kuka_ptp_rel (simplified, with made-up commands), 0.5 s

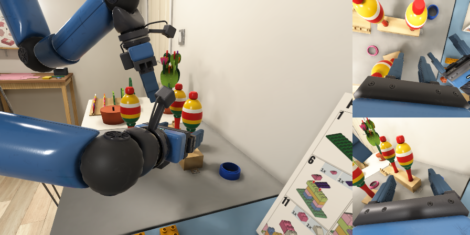R joints 20 -10 91 82 -66 85, 493 -152 155, 67 72 -20, 73 -68 0, 79. L joints -42 12 109 -12 -108 -145, 449 -54 223, 30 -1 -95, -3 -100 0, 37. Torso joints 785. Base. Camera 347 -536 339, 31 89 -34, 95 -31 4

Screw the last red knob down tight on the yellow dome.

END
